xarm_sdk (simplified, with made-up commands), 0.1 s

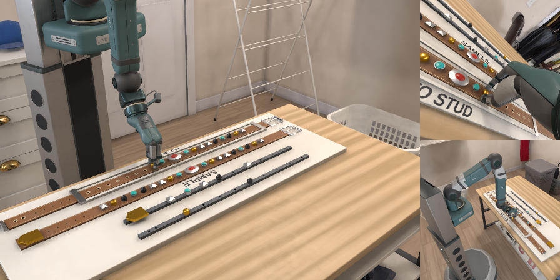R 465 -192 756, 1 -1 -100, 89 -45 2, 6, tips 15 32 125, 16 61 126, 6 44 68. Base. Camera 1165 -978 1382, -48 74 -47, 84 55 0
arm.set_servo_cartesian([464.8, -191.6, 756.0, 179.1, 0.2, 63.0])
arm.set_gripper_position(50)
arm.move_thumb(15.0, 31.7, 124.8)
arm.move_index(15.8, 60.8, 126.0)
arm.move_middle(6.3, 43.8, 68.2)
base.move(0.0, 0.0, 0.0)

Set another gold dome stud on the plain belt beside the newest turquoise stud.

arm.set_servo_cartesian([464.8, -191.6, 756.1, 179.1, 0.1, 63.0])
arm.set_gripper_position(112)
arm.move_thumb(15.0, 26.2, 124.8)
arm.move_index(15.3, 66.4, 125.9)
arm.move_middle(6.2, 43.7, 69.1)
